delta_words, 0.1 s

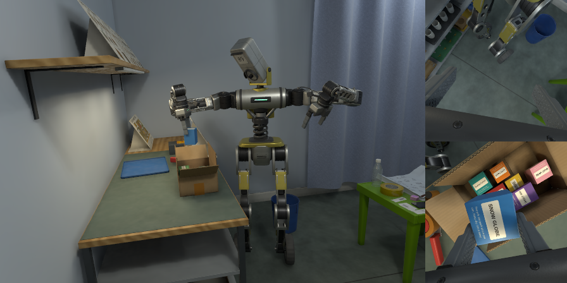R -144 278 1419, 14 99 -2, -17 0 -99, 55. L 497 281 1425, -25 87 44, 87 0 50, 110. Base. Camera 556, -1 23 97, 100 6 0

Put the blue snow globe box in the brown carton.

R right 31 down 1 near 49 ccw 9 close 5 L right 0 tipaway 0 B500500500
